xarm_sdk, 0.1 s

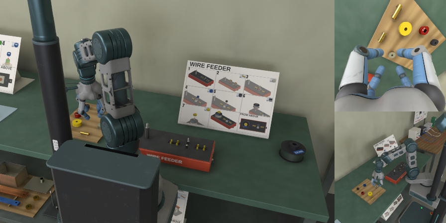R 429 339 112, 15 2 -99, 96 -24 14, 54, tips 0 -36 157, 36 0 157, 0 36 157, -36 0 157. Base. Camera -602 -228 816, 83 19 -52, 25 -97 5
arm.set_servo_cartesian([428.5, 339.1, 111.8, 171.8, -3.3, 76.6])
arm.set_gripper_position(285)
arm.move_thumb(0.0, -36.4, 157.4)
arm.move_index(36.3, 0.0, 157.4)
arm.move_middle(0.0, 36.4, 157.4)
arm.move_ring(-36.3, 0.0, 157.4)
base.move(0.0, 0.0, 0.0)

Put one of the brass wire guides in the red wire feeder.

arm.set_servo_cartesian([407.6, 355.9, 86.3, 176.5, -1.3, 83.6])
arm.move_thumb(0.0, -36.9, 157.2)
arm.move_index(36.2, 0.0, 157.8)
arm.move_middle(0.0, 36.2, 157.8)
arm.move_ring(-36.2, 0.0, 157.8)
